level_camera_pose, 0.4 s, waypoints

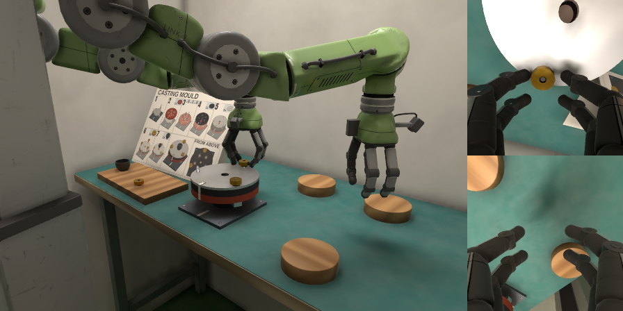R 268 266 628, 0 100 0, 3 0 -100, 49, tips 18 -33 147, 18 33 146, -18 33 147, -18 -32 147. L 28 298 896, 0 100 0, -92 0 39, 37, tips 19 26 146, 18 -26 147, -18 -26 147, -18 26 146. Base. Camera 406, -1 30 95, 100 2 0
R567566407500600500503500400049t500500500i500500500m500500500r500500500 L507575474500600500408500539037t500500500i500500500m500500500r500500500 B500500500

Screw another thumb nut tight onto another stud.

R567566407500600500503500400050 L503574473500600500416500446036m500501499r500499499 B500499500
